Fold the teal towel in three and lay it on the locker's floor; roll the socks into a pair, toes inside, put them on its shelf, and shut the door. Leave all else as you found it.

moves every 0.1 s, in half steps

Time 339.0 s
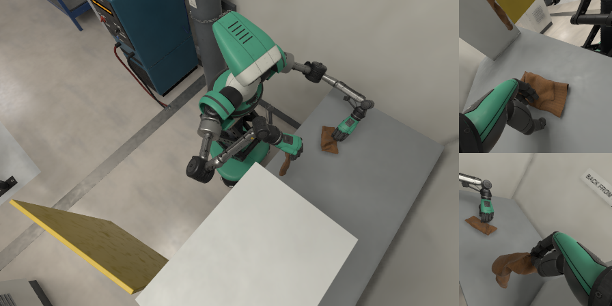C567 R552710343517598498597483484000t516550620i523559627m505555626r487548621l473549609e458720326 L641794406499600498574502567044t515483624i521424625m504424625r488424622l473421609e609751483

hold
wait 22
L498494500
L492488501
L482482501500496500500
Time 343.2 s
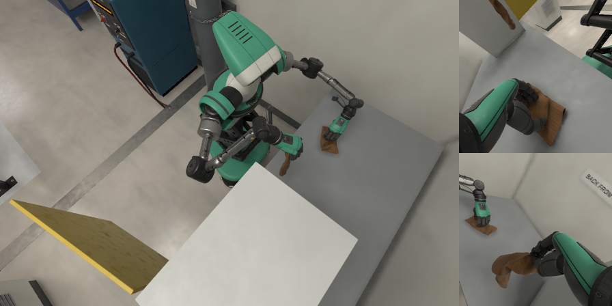C567 R552710343517598498597483484000t516550620i523559627m505554626r487548621l473549609e458720326 L629794407499600499566502575044t515483624i521424625m504424625r488424622l473421609e607754494

L500504500
L500504500
hold
L498502500
hold
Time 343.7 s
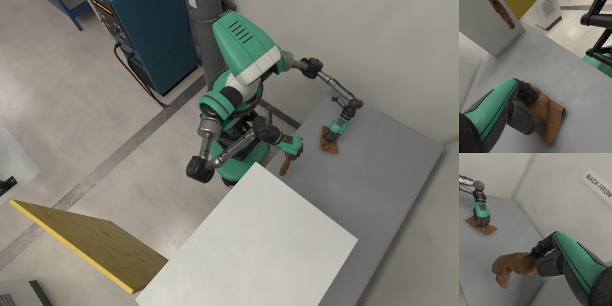C567 R552710343517598498597483484000t516550620i523559627m505554626r487548621l473549609e458720326 L629795407498600499566502575044t515483624i521424625m504424625r488424622l473421609e607755494

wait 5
L500502502i501499501
hold
L500502500
hold
hold
hold
Li500499500
Lt500496500i500505500m500503500r500504500l500503500
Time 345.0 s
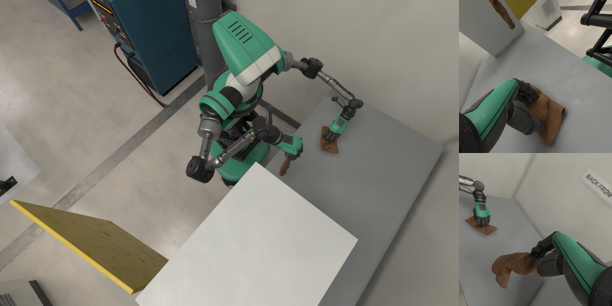C567 R552710343517598498597483484000t516550620i523559627m505554626r487548621l473549609e458720326 L629795407498600499566502575044t515483624i521424626m504424625r488424622l473421609e607755494

Lt500491500i500507500m500509500r500509500l500508500
Lt500490500m500510500r500505500l500510500
Lt500496500i500507499m500505500r500505500l500505500
L500504502t500496500m500504500r500504500l500503500
